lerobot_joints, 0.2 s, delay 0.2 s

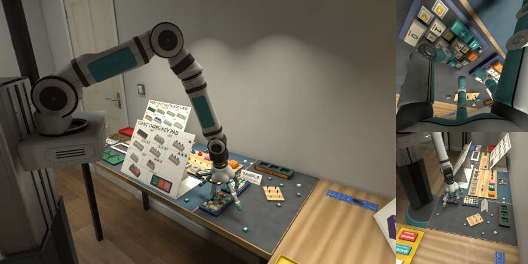R joints 0 60 100 27 11 -50, 606 21 47, 18 8 -98, 89 40 20, 51, tips 0 -34 146, 113 -37 129, 20 27 146, -20 27 147, -112 -37 129. Torso joints 871. Base. Camera 255 -788 644, 26 90 -34, 96 -29 -2
{"j1.pos": 0.2, "j2.pos": 59.8, "j3.pos": 100.1, "j4.pos": 26.7, "j5.pos": 11.0, "j6.pos": -50.3, "grip.pos": 32, "thumb_x.pos": 0.0, "thumb_y.pos": -33.8, "thumb_z.pos": 146.2, "index_x.pos": 112.5, "index_y.pos": -36.8, "index_z.pos": 129.4, "middle_x.pos": 20.4, "middle_y.pos": 26.9, "middle_z.pos": 146.1, "ring_x.pos": -19.6, "ring_y.pos": 27.1, "ring_z.pos": 147.2, "little_x.pos": -112.4, "little_y.pos": -36.6, "little_z.pos": 129.2, "t1.pos": 871.4, "forward.pos": 0.0, "left.pos": 0.0, "turn_left.pos": 0.0}

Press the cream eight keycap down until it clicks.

{"j1.pos": 0.7, "j2.pos": 56.3, "j3.pos": 101.4, "j4.pos": 23.9, "j5.pos": 13.1, "j6.pos": -48.0, "grip.pos": 44, "thumb_x.pos": 0.0, "thumb_y.pos": -59.6, "thumb_z.pos": 151.2, "index_x.pos": 112.1, "index_y.pos": -36.9, "index_z.pos": 128.9, "middle_x.pos": 20.4, "middle_y.pos": 27.9, "middle_z.pos": 146.1, "ring_x.pos": -19.6, "ring_y.pos": 26.7, "ring_z.pos": 147.2, "little_x.pos": -111.8, "little_y.pos": -36.7, "little_z.pos": 129.9, "t1.pos": 871.5, "forward.pos": -0.1, "left.pos": -0.2, "turn_left.pos": -0.1}
